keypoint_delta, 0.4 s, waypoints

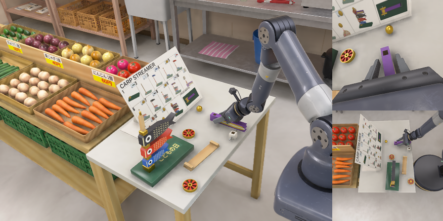R 154 926 1187, -62 64 45, 60 1 80, 46. Base. Camera 948, -6 59 81, 100 10 0

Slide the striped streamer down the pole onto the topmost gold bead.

R500500499524499536474499468 B500500500
